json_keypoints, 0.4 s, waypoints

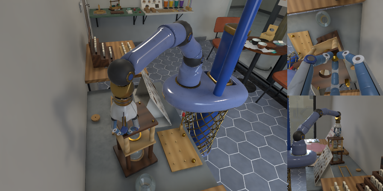R 502 394 324, 1 -1 -100, 81 -58 1, 12, tips 0 -14 146, 12 6 146, -13 8 145. Base. Camera 522 784 815, -17 -75 -64, -98 20 2
{"arm": {"points": [500.9, 395.3, 443.6, 489.2, 403.6, 323.4, 515.1, 385.0, 323.8], "thumb": [0.0, -13.5, 146.0], "index": [11.9, 6.4, 146.1], "middle": [-12.9, 7.5, 145.3]}, "base": [0.0, 0.0, 0.000]}

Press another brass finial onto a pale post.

{"arm": {"points": [500.4, 395.0, 432.0, 493.5, 399.8, 311.9, 509.7, 388.1, 312.2], "thumb": [0.0, -3.1, 141.1], "index": [-0.5, -1.2, 139.1], "middle": [0.2, -0.4, 138.2]}}
